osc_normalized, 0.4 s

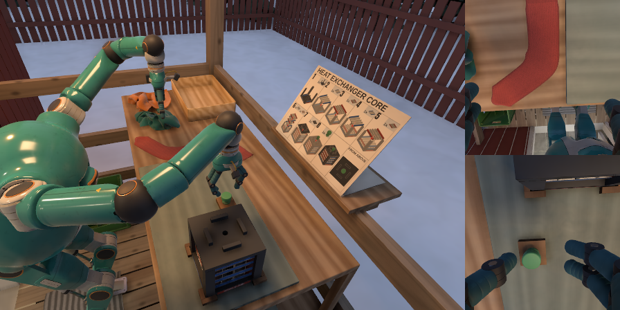R 605 -217 160, 0 0 -100, -99 -11 0, 49, tips 0 -36 145, 12 31 146, -12 31 146. L 439 207 244, 0 0 -100, 0 -100 0, 126, tips 0 75 145, 12 -74 147, -12 -74 147. Camera 436 -808 770, 23 75 -61, 96 -26 4

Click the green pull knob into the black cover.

[0.084, 0.292, -0.368, 0.000, 0.000, 0.000, 0.19, 0.000, -0.054, 0.010, 0.000, 0.074, 0.013, 0.000, 0.071, 0.013, 0.000, 0.000, 0.000, 0.000, 0.000, 0.000, -1.00, 0.000, 0.000, 0.000, 0.000, 0.000, 0.000, 0.000, 0.000, 0.000]
